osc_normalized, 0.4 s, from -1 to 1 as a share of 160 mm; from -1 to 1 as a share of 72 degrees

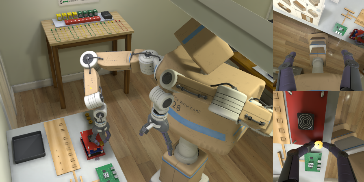R 252 -385 915, 0 -1 -100, -92 38 0, 20, tips 0 -18 146, 0 18 146. L 284 -21 1233, 0 0 -100, 0 -100 0, 126, tips 0 75 146, 0 -74 147. Base. Camera 925 390 2095, -60 -50 -62, -66 75 5

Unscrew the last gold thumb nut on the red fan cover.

[-0.002, 0.003, 0.000, 0.006, 0.002, 0.661, 0.92, 0.000, 0.000, 0.000, 0.000, 0.000, 0.000, 0.000, 0.000, 0.000, 0.000, 0.000, 0.000, -1.00, 0.000, 0.000, 0.000, 0.000, 0.000, 0.000, 0.000, 0.000, 0.000]
